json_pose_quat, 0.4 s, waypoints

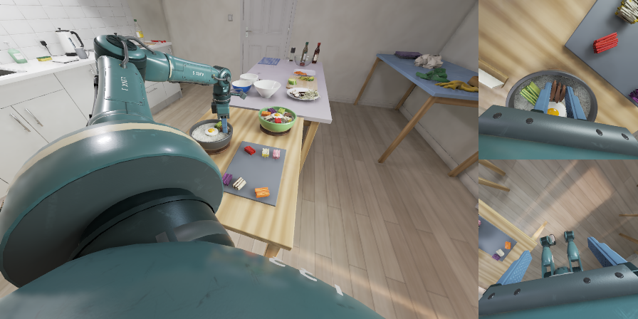R 410 -73 350, 0 0 -100, 0 -100 0, 110. L 391 594 86, 2 0 -100, -52 -85 0, 27. Base. Head 53 43. Camera 79 67 464, 44 59 -68, 80 -60 0
{"right": {"position": [0.410, -0.073, 0.350], "rotation": [0.000, -1.000, 0.000, 0.000], "gripper": 0.110}, "left": {"position": [0.391, 0.594, 0.086], "rotation": [0.000, 0.963, -0.270, 0.008], "gripper": 0.027}, "base": [0.000, 0.000, 0.000], "head": [0.932, 0.751]}

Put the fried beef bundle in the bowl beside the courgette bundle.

{"left": {"position": [0.391, 0.594, 0.078], "gripper": 0.026}}
